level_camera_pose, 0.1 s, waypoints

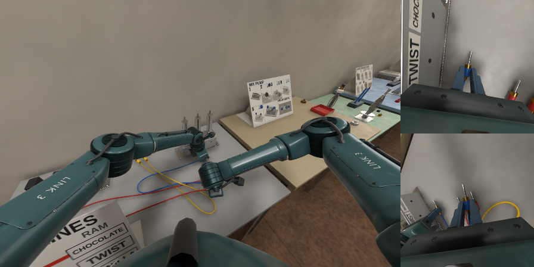R 66 514 305, 17 89 43, 12 41 -90, 13. L 16 556 473, 20 95 23, 40 14 -91, 14. Base. Camera 576, 0 63 78, 100 0 0
R516629326517589543512541410013 L504639368520595523540514409014 B500500500

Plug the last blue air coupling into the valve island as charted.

R516629326517589542512541409000 L504639368521595523540513409000
